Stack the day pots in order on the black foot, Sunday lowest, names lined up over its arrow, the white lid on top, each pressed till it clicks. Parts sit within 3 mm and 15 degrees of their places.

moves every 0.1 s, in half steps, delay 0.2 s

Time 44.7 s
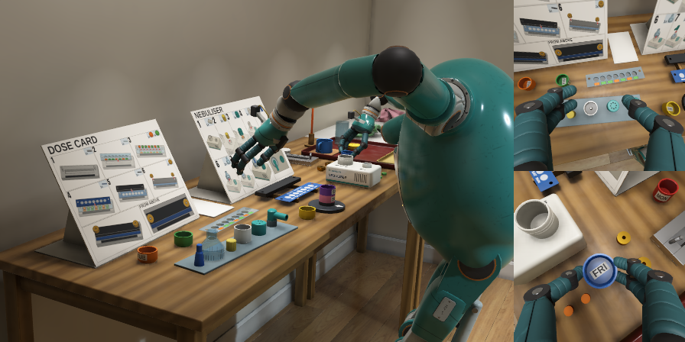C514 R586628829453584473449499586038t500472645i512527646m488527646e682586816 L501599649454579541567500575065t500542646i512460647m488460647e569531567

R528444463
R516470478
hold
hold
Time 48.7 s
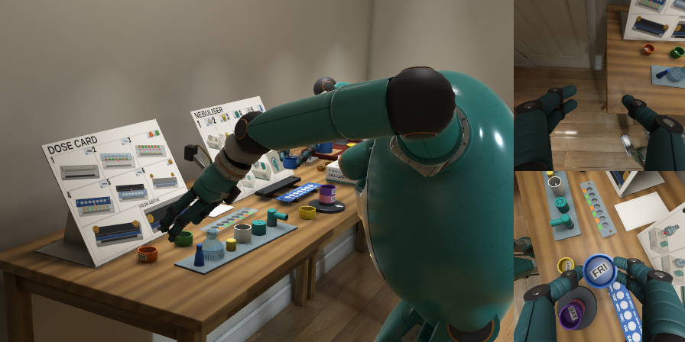C514 R529612718460584464432499573038t500472645i512527646m488527646e626580735 L473599532447579530550500587065t500542646i512460647m488460647e557531469

B505537511
B504536511
B504534511
B504533510
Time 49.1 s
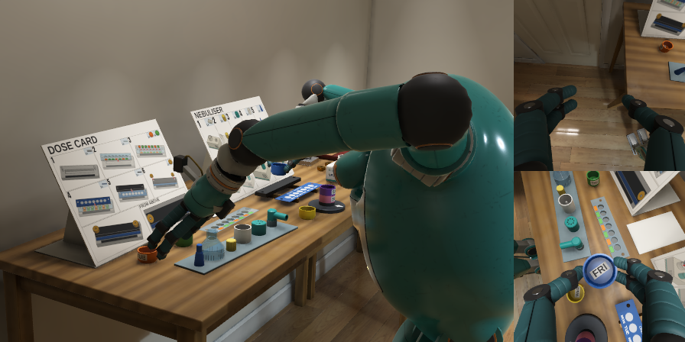C514 R520612700461584462429499571038t500472645i512527646m488527646e616580720 L471599512446579529547500588065t500542646i512460647m488460647e557531451

B504531510
B503530509
B503528509
B503526508
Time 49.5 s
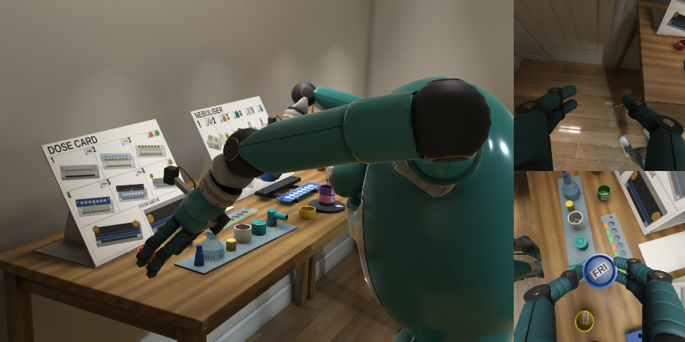C514 R513612683462584461427499569038t500472645i512527646m488527646e608580706 L470599494445579527544500590065t500542646i512460647m488460647e558531436

B503525508
B503523507
B503521506
B502519506
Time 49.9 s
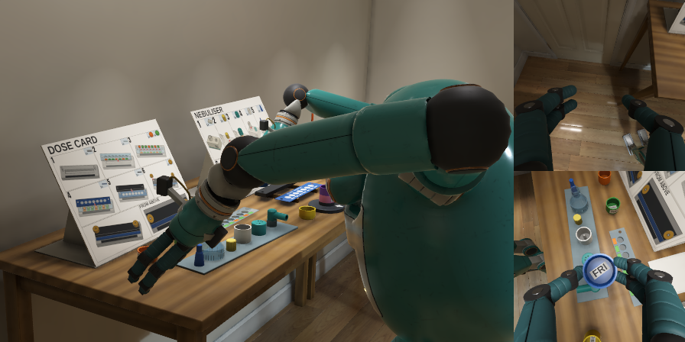C514 R507612670463584460426499567038t500472645i512527646m488527646e602580695 L469599480444579525542500591065t500542646i512460647m488460647e558531424

B502516505
B502514504
B502512504
B501510503
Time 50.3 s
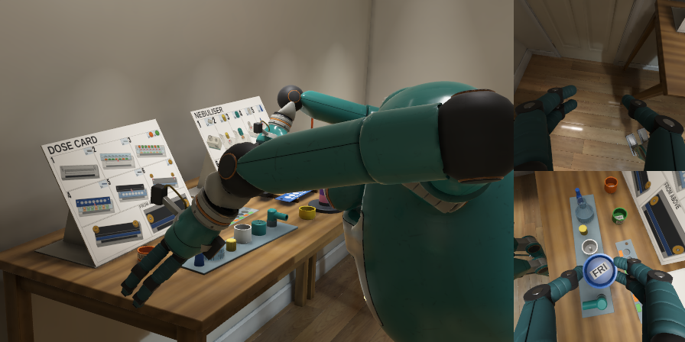C514 R504611661464584460425499566038t500472645i512527646m488527646e598580687 L469599471444579525540500592065t500542646i512460647m488460647e559531415

B501508502
B501505502
B500503501
hold
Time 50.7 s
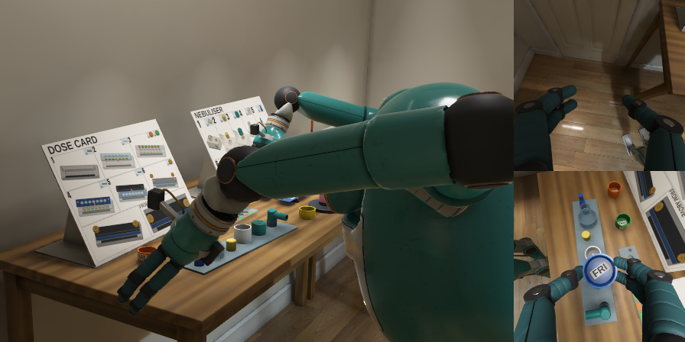C514 R502612656464584459424499565038t500472645i512527646m488527646e596580683 L469599466443579524539500592065t500542646i512460647m488460647e559531410

hold
hold
hold
E498500
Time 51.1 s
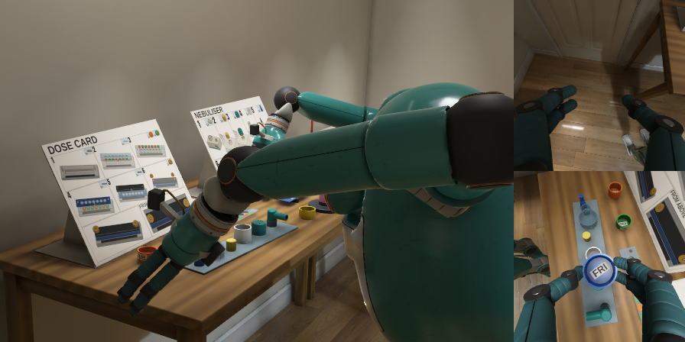C514 R502612656464584459424499565038t500472645i512527646m488527646e596580682 L469599465443579524539500592065t500542646i512460647m488460647e560531410

E483500
E455500
E421500
E395500
E384500
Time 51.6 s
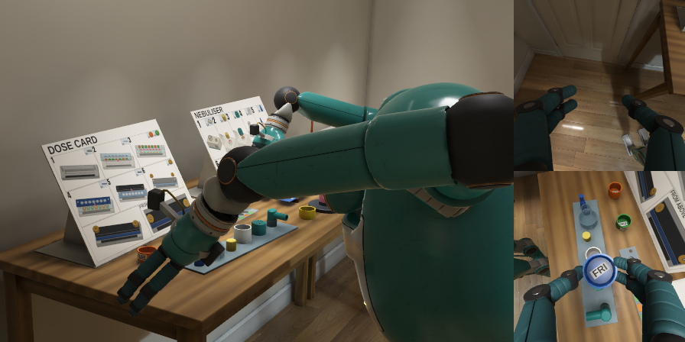C514 R502612656464584459424499565038t500472645i512527646m488527646e596580682 L469599465443579524539500592065t500542646i512460647m488460647e560531410

E391500
E417500
hold
hold
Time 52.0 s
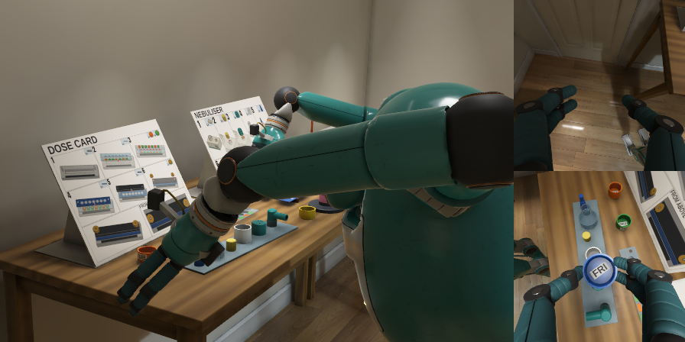C514 R502612656464584459424499565038t500472645i512527646m488527646e596580682 L469599465443579524539500592065t500542646i512460647m488460647e560531410

hold
hold
hold
hold
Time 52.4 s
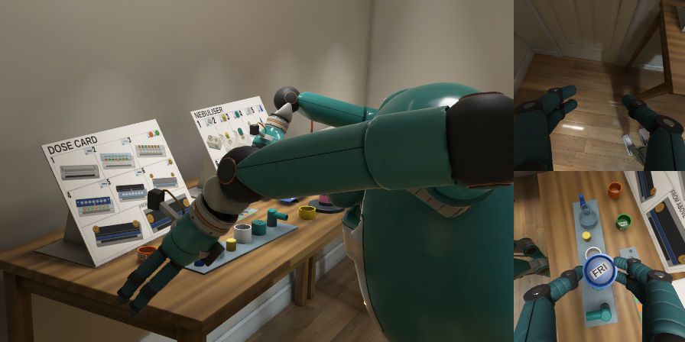C514 R502612656464584459424499565038t500472645i512527646m488527646e596580682 L469599465443579524539500592065t500542646i512460647m488460647e560531410

hold
R511500509500510500500
R524502521500520500500
R535504530500530500500
R539504534501536498500
R540504537501538498500
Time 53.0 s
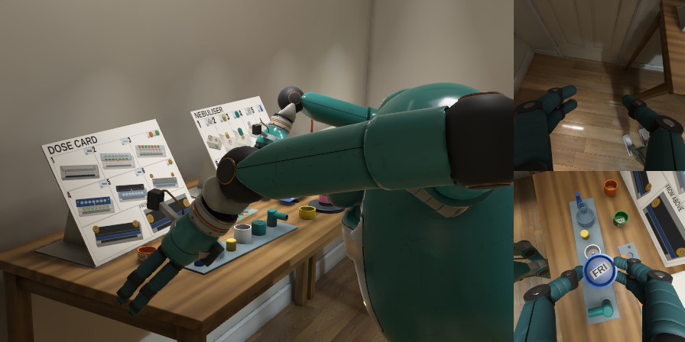C514 R505612658461584462429499570038t500472645i512527646m488527646e599581681 L469599465443579524539500592065t500542646i512460647m488460647e560531410

R540502537500538500500
R540502537500538500500
R540504537501538498500
R540504537501538498500
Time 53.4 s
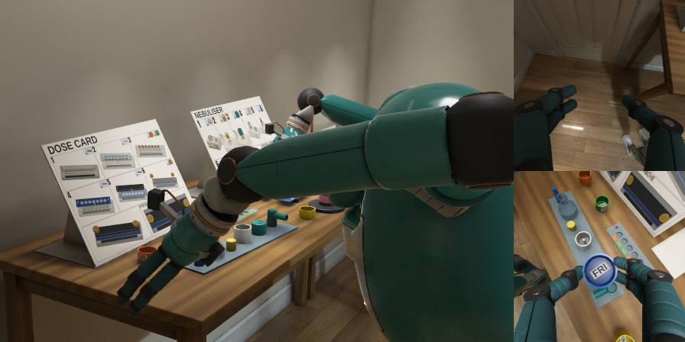C514 R512613665454585473448499585038t500472645i512527646m488527646e612584677 L469599465443579524539500592065t500542646i512460647m488460647e560531410

R540504537501538498500
R540504537501536498500
R540504537500536500500
R541504535500538500500
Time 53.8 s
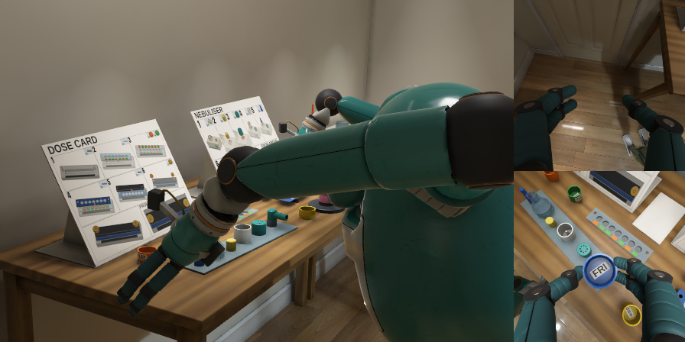C514 R521613675449585489478499598038t500472645i512527646m488527646e622586672 L469599465443579524539500592065t500542646i512460647m488460647e560531410

R540504537501538498500
R538502536501538498500
R538502536501538498500
R540504537498538499500
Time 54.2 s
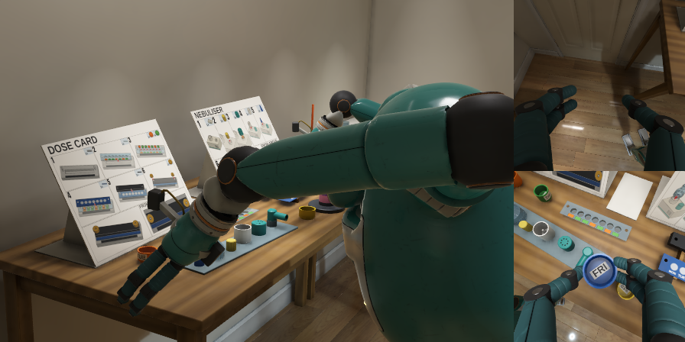C514 R530614683448585504506499600038t500472645i512527646m488527646e630587666 L469599465443579524539500592065t500542646i512460647m488460647e560531410

R540504537498538499500
R540506537501538498500
R538506538501538498500
R540506540501536498500
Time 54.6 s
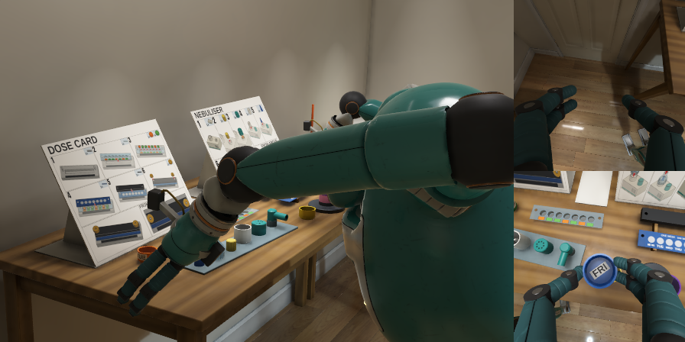C514 R539615692452586518534499594038t500472645i512527646m488527646e635588662 L469599465443579524539500592065t500542646i512460647m488460647e560531410

R543508539500536500500
R543512539500538500500
R541514541500538497500
R543516542500538497500
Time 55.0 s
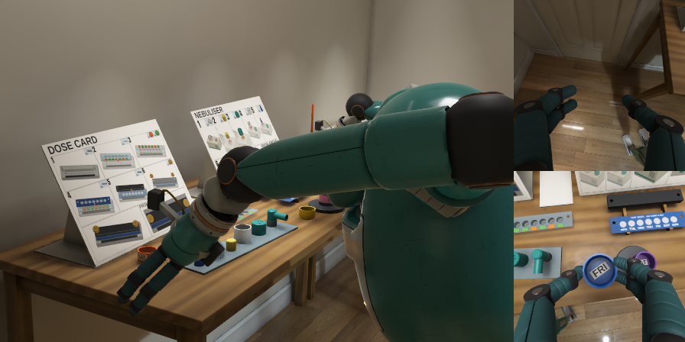C514 R548617701460586531559499581038t500472645i512527646m488527646e638590658 L469599465443579524539500592065t500542646i512460647m488460647e560531410

R543518545500538500500e508504491
R540520540500532500500e504504493
R533518532501524498500
R518510519501514498500
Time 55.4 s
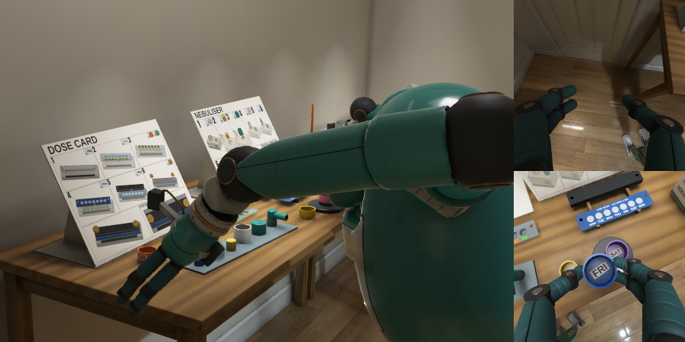C514 R557620710471587540579498561038t500472645i512527646m488527646e639591656 L469599465443579524539500592065t500542646i512460647m488460647e560531409

R506502505
hold
hold
R487502518498500499500
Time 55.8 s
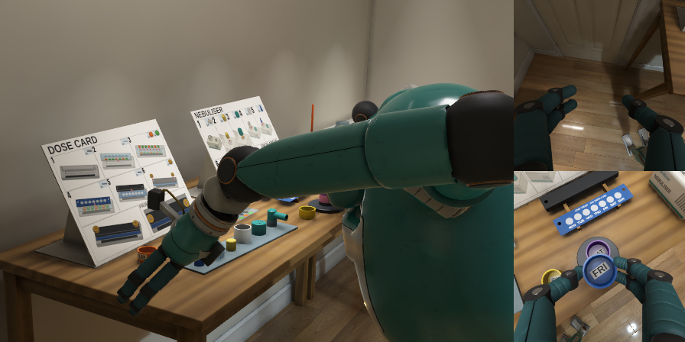C514 R562623715476587544586498551038t500472645i512527646m488527646e639592655 L469599465443579524539500592065t500542646i512460647m488460647e560531410

R474506536
R474512536
R482516527
R491514513
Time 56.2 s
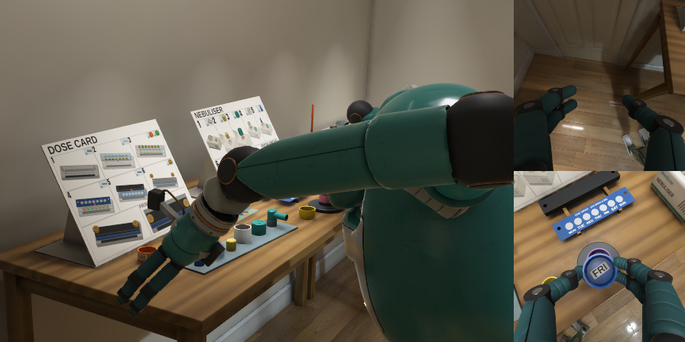C514 R559623718477587543586498551038t500472645i512527646m488527646e636592659 L469599465443579524539500592065t500542646i512460647m488460647e560531410

R496512505
R500516500
R500518500
R500518500
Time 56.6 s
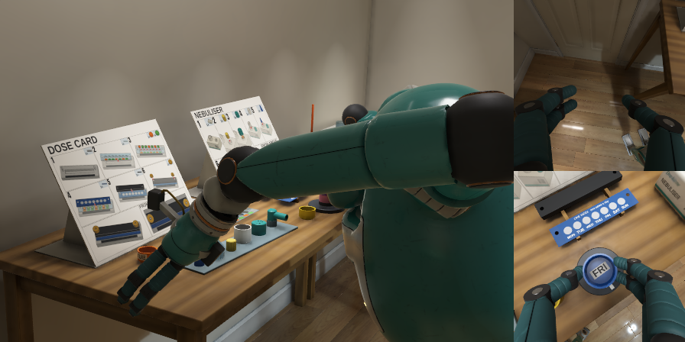C514 R557627722477587543586498551038t500472645i512527646m488527646e633593660 L469599465443579524539500592065t500542646i512460647m488460647e560531410

R501522498
R501528498
R500532500
R500532500
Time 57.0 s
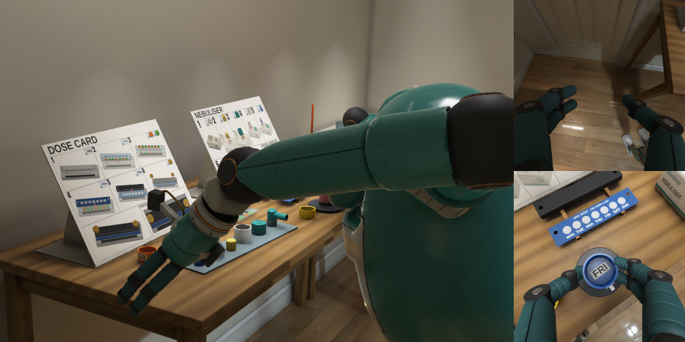C514 R557628722476586544586497551038t500473644i512527646m488527646e633594660 L469599465443579524539500592065t500542646i512460647m488460647e560531410

R501528498
R501518498
R500506500
R500500500
R500496500
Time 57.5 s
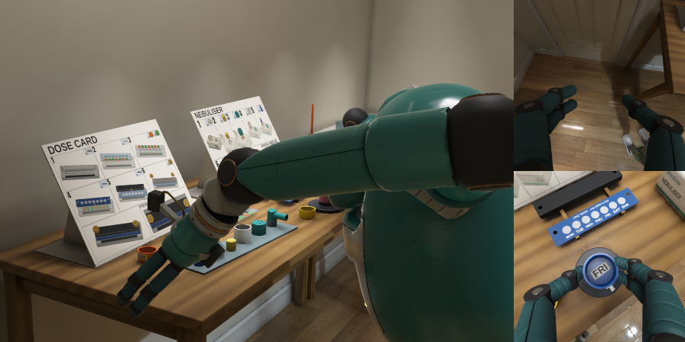C514 R557628722477586545586497551038t500473644i512528646m488528646e633595659 L469599465444579524539500592065t500542646i512460647m488460647e560531410

hold
hold
hold
R498500499t500522493i500482495m500482495
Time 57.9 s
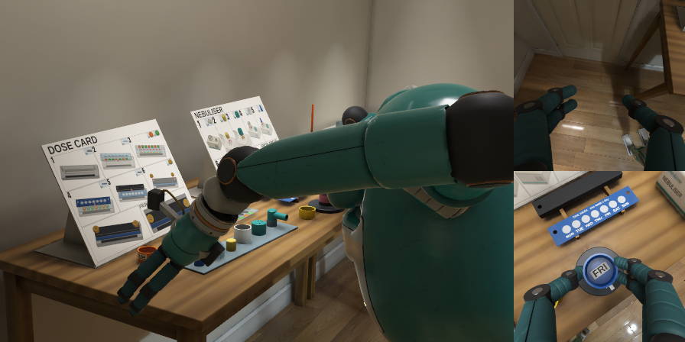C514 R557628722477587543586498551038t500473644i512528646m488528646e633594660 L469599465443579524539500592065t500542646i512460647m488460647e560531410

R498502499t500507498i500494499m500494499
Rt500499500i500501500m500501500
Rt500498500i500502500m500502500
Rt500497500i500503500m500503500
R503498497t500496500i500503500m500503500
R509480487t500488501i500512500m500511500e513486498
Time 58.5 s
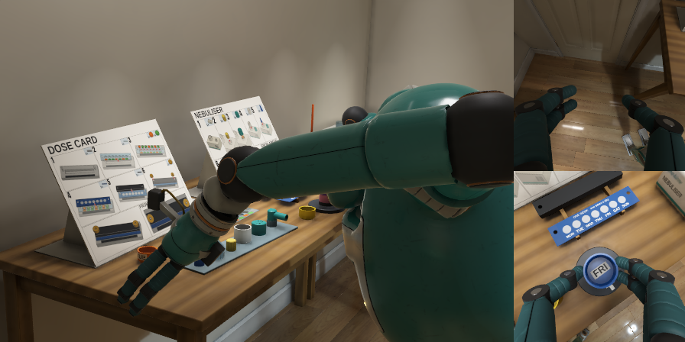C514 R557628722477587543586498551043t500470644i512530647m488530646e633594660 L469599465443579524539500592065t500542646i512460647m488460647e560531410

R514460475i500512500e518478497
R509448463500498500500i500508500m500508500e520480496
R497448452499492502500i500502500m500503500e517484496
R466466444499482502500e502486507
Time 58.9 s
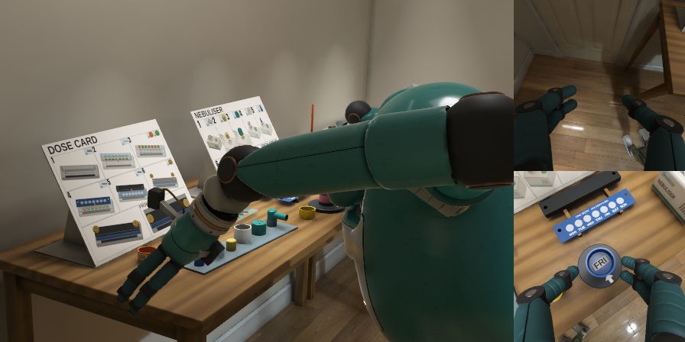C514 R558622718477587543586498551063t500460645i512541647m488539646e635592659 L469598465443579524539500592065t500542646i512460647m488460647e560531409

R436486439500472500500e481496518
R420498436502468501500e469506524
R417502437500468503500e465504525
R416502438500468503500
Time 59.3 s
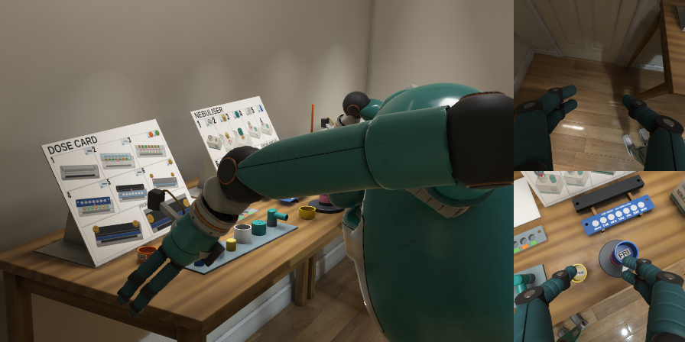C514 R549616705470587539577498564065t500458645i512541647m488541646e635589661 L469599465444579524539500592065t500542646i512460647m488460647e560531410

R416506438500466503500
R415502437500466503500
R415506437499466502500
R415506437500466503500
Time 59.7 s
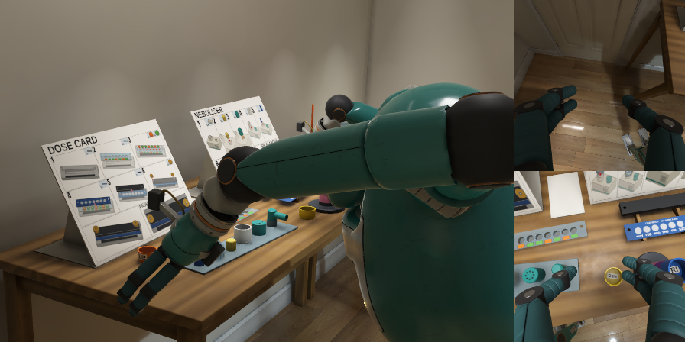C514 R531617691459586531559499581065t500458645i512541647m488541646e627590667 L469599465443579524539500592065t500542646i512460647m488460647e560531410

R416506438500466503500
R416508438500466503500e434490530
R416510438500468503500
R418512439499468502500
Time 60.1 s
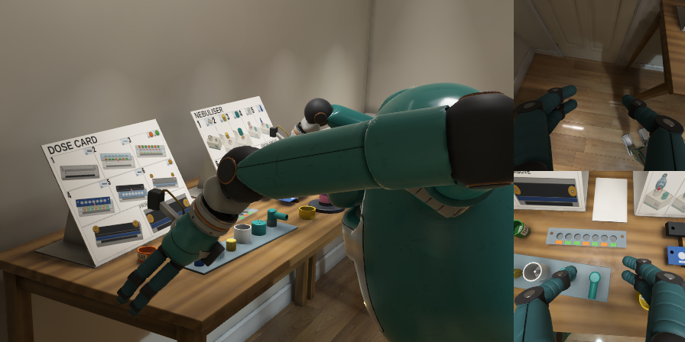C514 R512618677452585520537499593065t500458645i512541647m488541646e613590674 L469599465443579524539500592065t500542646i512460647m488460647e560531410

R418512439499466502500
R418512439500468503500
R418514439499468504500
R421516442497470503500
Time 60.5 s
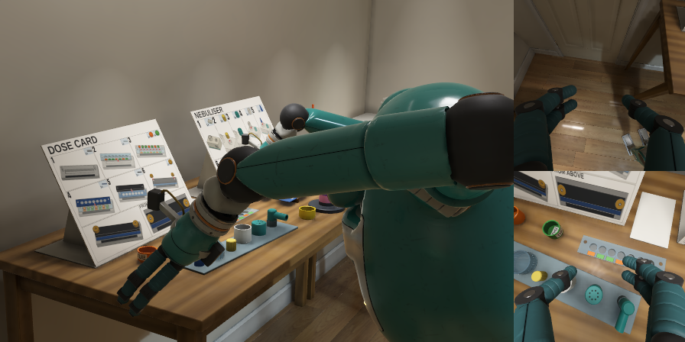C514 R494620664447585508513499599065t500458645i512541647m488541646e597588679 L469599465443579524539500592065t500542646i512460647m488460647e560531409

R422518443499472502500
R424522445500472503500
R428524448500474503500
R439524455499480502500
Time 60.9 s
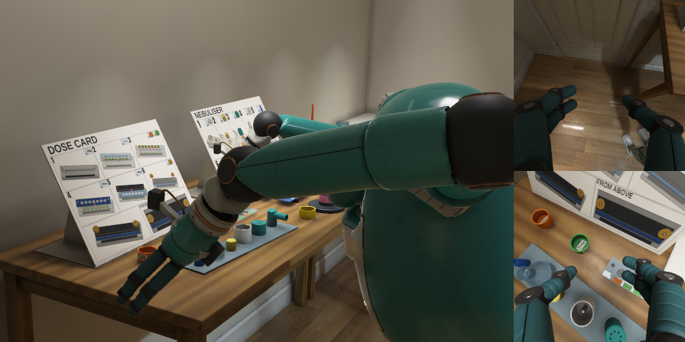C514 R476624651446584495491500600065t500458645i512541647m488541646e579590680 L469599465443579524539500592065t500542646i512460647m488460647e560531409

R450522462499484502500
R473514479
R492504493
hold
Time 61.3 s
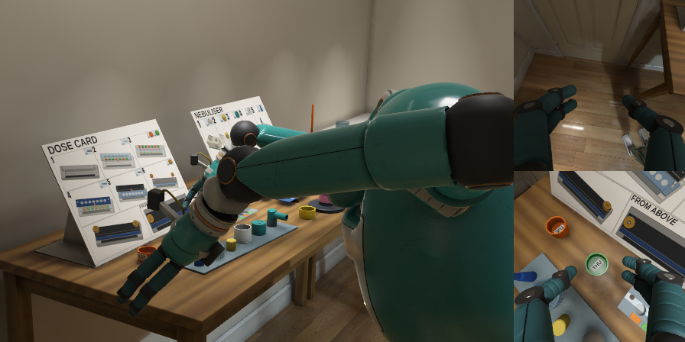C514 R464629641446583487477500597065t500458645i512541647m488541646e565595676 L469599465443579524539500592065t500542646i512460647m488460647e560531409

hold
R495518496
R492536491t500504500i500496500m500496500
R491544492t500508499i500494499m500494499
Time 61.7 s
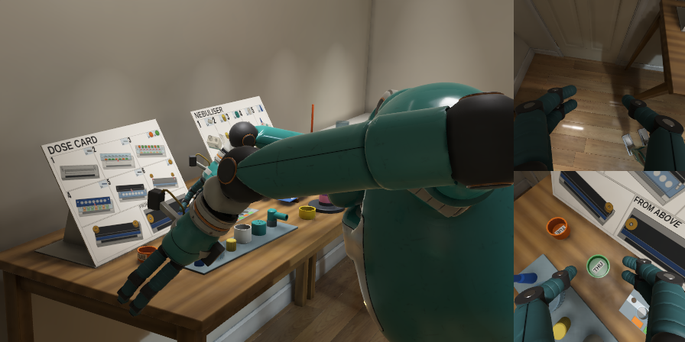C514 R464629641446583487477500597065t500458645i512541647m488541646e564596675 L469599465443579524539500592065t500542646i512460647m488460647e560531409

R494544495t500503500i500497500m500497500
R494540498t500509499i500493499m500493499
R496536499t500498500i500500501m500500501
R497522500i500501500
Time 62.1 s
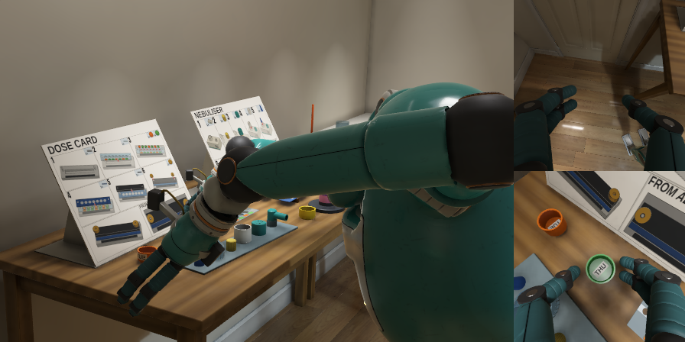C514 R462639639446583487477500597056t500463645i512537646m488537646e564600672 L469599465443579524539500592065t500542646i512460647m488460647e560531409

hold
hold
Rt500504501i500495500m500495500
Ri500495500
Rt500505500i500495500m500495500
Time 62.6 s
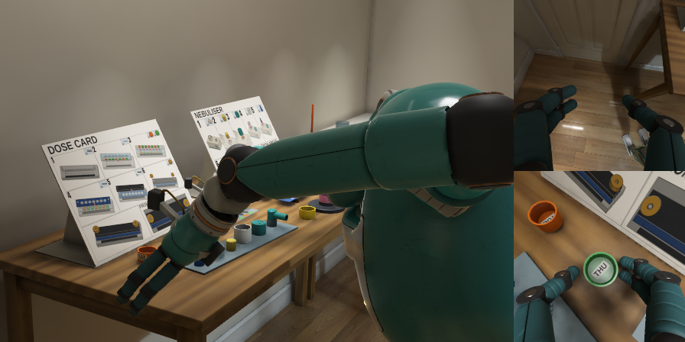C514 R461643639446583487477500597057t500462645i512537647m488536647e564602671 L469599465443579524539500592065t500542646i512460647m488460647e560531409

Rt500505500i500495500m500494500
Rt500505500i500495500m500494500
Rt500505500i500495500m500494500
Rt500501500i500495500m500498500
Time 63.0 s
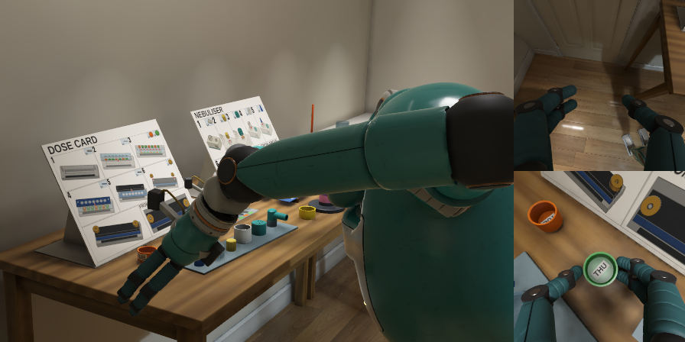C514 R462643639446583487477500597045t500468646i512531647m488530647e564602671 L469599465443579524539500592065t500542646i512460647m488460647e560531409

Rt500506499i500496499m500495499
Rt500518495i500488497m500487496
Rt500529489i500480494m500478493
Rt500531488i500477493m500476492
Rt500531487i500476492m500475491
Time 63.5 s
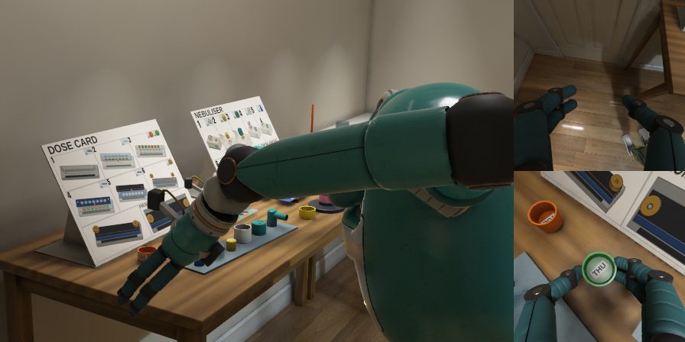C514 R462643639446583487477500597040t500471646i512528647m488527647e564602671 L469599465443579524539500592065t500542646i512460647m488460647e560531409

Rt500530488
hold
hold
R500474500
R500446500
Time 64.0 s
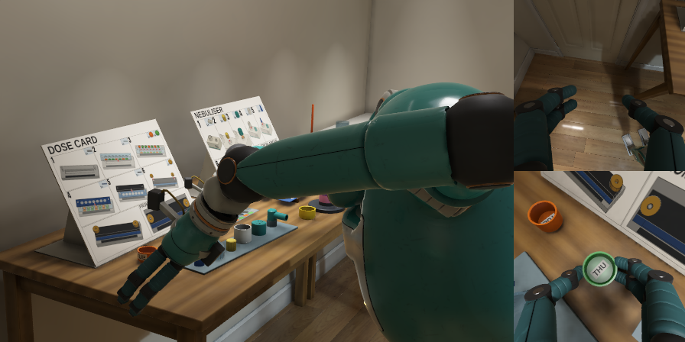C514 R462643639446583487477500597038t500472645i512528646m488527646e564602671 L469599465443579524539500592065t500542646i512460647m488460647e560531409

R508428507500504500500e494462522
R521428515500508500500
R543436529500518500500
R563452544500528500500
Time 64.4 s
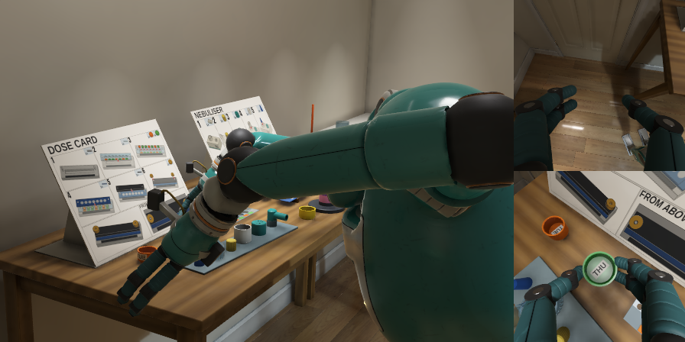C514 R463631640445583488479500598038t500472645i512528646m488527646e563598674 L469599465444579524539500592065t500542646i512460647m488460647e560531410

R578466554500534500500
R584476559498536499500
R585480560500536497500
R584482562501538498500
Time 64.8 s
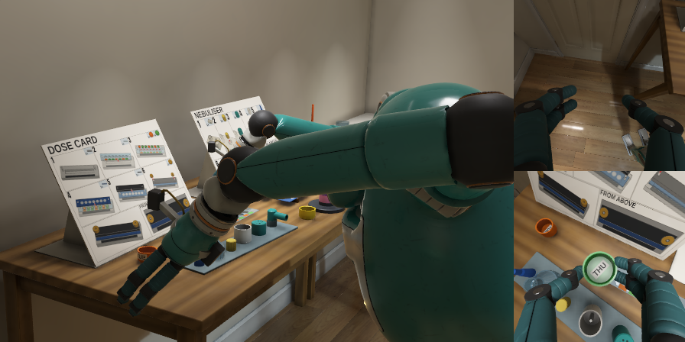C514 R477621651444583500500500600038t500472645i512528646m488527646e574591679 L469599465443579524539500592065t500542646i512460647m488460647e560531410

R584482562501538498500
R585484563501538498500
R585484563501538498500
R587486562500538500500
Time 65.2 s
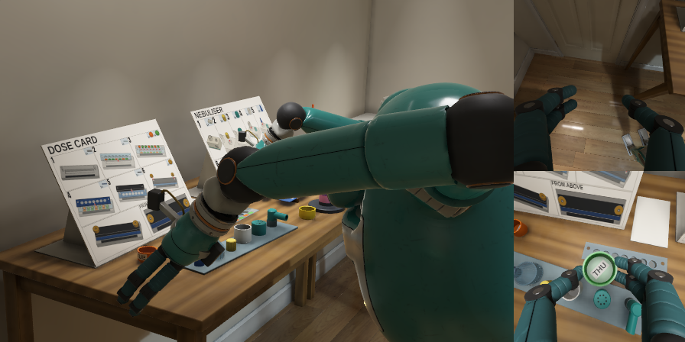C514 R496617664447584515528500596038t500472645i512528646m488527646e592588680 L469599465443579524539500592065t500542646i512460647m488460647e560531410

R585488560500538500500
R584490562501538498500
R584492565501538498500
R585492563501538498500e559502472
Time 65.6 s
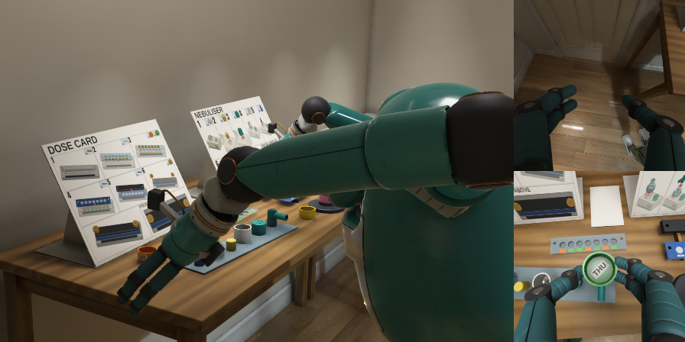C514 R515614678454584530554500584038t500472645i512528646m488527646e609590675 L469599465443579524539500592065t500542646i512460647m488460647e560531410

R585494563500538497500e558498473
R584498562500536497500e550498472
R582502561501536498500e547500470
R581506562501534498500
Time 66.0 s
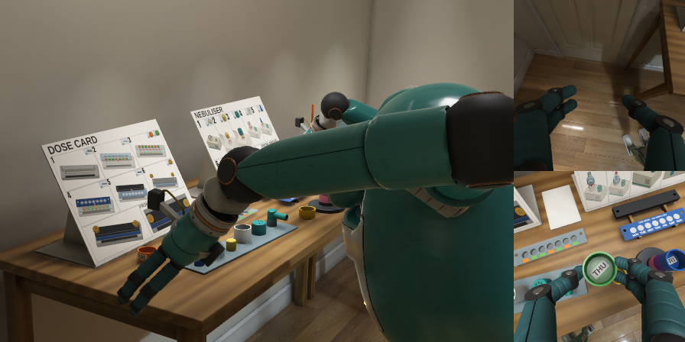C514 R534613693465584541575499566038t500472645i512528646m488527646e622591669 L469599465443579524539500592065t500542646i512460647m488460647e560531410

R578510560501532498500
R574516556501530498500
R564518548500524500500
R554520539500518500500
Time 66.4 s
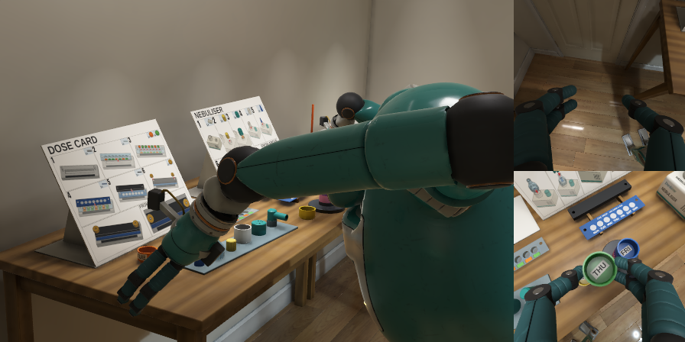C514 R549614704475584548588498548038t500472645i512528646m488527646e632592662 L469599465443579524539500592065t500542646i512460647m488460647e560531409

R529512522501510498500
R508504507501504498500
hold
hold
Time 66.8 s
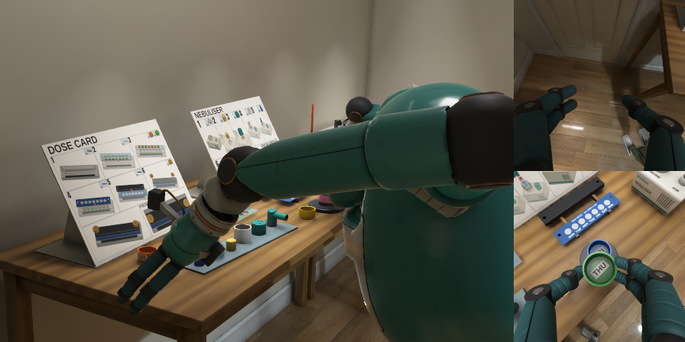C514 R560618713483584551594498535038t500472645i512528646m488527646e636594657 L469599465443579524539500592065t500542646i512460647m488460647e560531409

R493502520
R486506541
R483510541e483494520
R487514531
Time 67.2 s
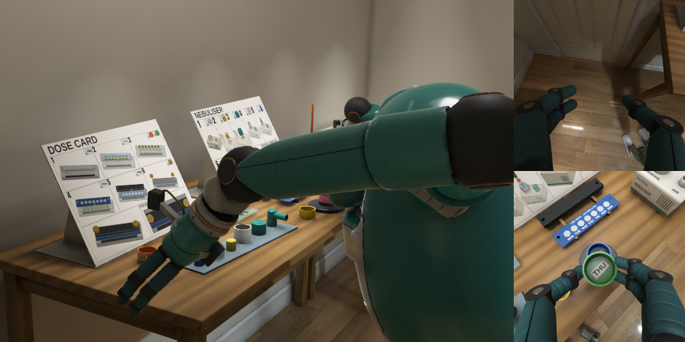C514 R559618716483584551594498535038t500472645i512528646m488527646e635594658 L469599465443579524539500592065t500542646i512460647m488460647e560531410

R493514518
R498514506
R500516500
R501518498
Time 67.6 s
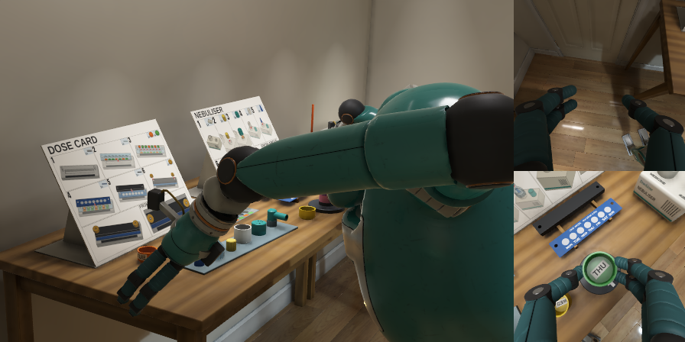C514 R557621722483584551594498535038t500472645i512528646m488527646e632593661 L469599465443579524539500592065t500542646i512460647m488460647e560531410

R500516500
R501522498
R501528498
R501532498
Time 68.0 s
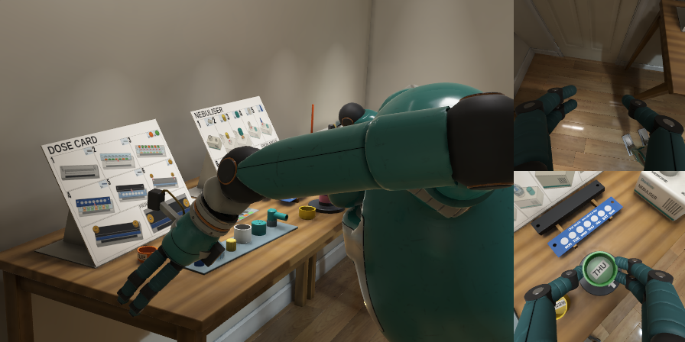C514 R557623721483583552594498535038t500472645i512528646m488527646e632595660 L469599465443579524539500592065t500542646i512460647m488460647e560531410

R500532500
R500528500
R500516500
R500504500
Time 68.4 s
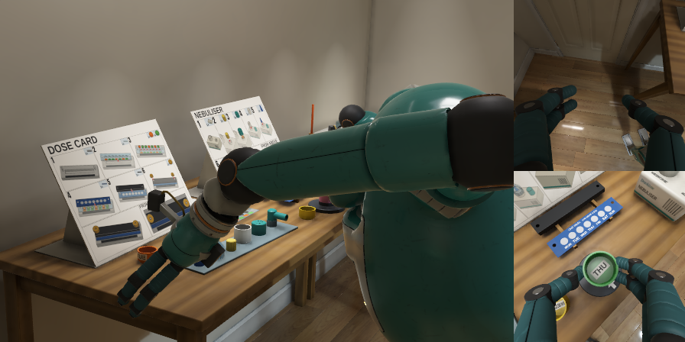C514 R557623721482583553594497535038t500473644i512529646m488527646e632595660 L469599465443579524539500592065t500542646i512460647m488460647e560531409

R500498500
R500496500
R500496500
hold
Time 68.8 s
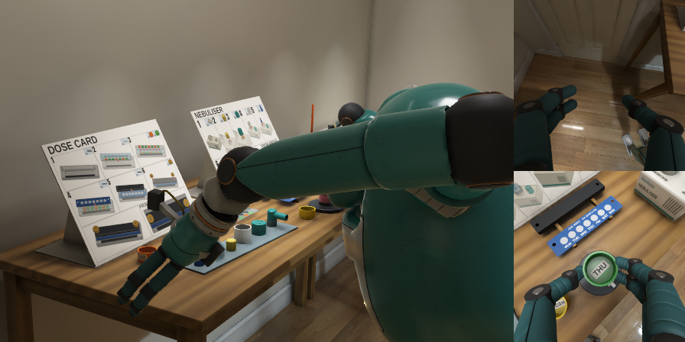C514 R557623721483584551594497535038t500473645i512529646m488527646e632595661 L469599465444579524539500592065t500542646i512460647m488460647e560531410

hold
R500496500e494516495
Re473550485
Re453576478
Re440580475
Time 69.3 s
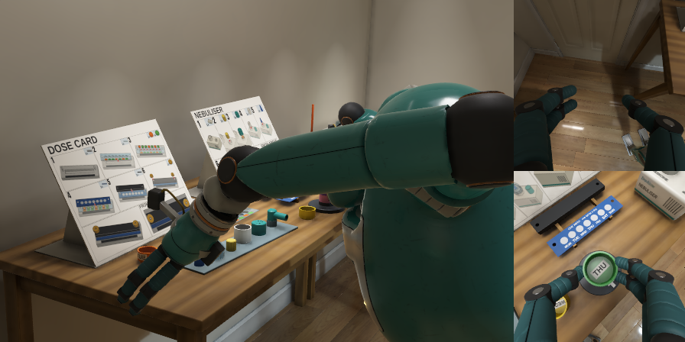C514 R557623722483584551594498535038t500473645i512529646m488527646e631596660 L469599465443579524539500592065t500542646i512460647m488460647e560531410

R498494499e434574475
Re429566475
R501496498e423560476
Re420554476
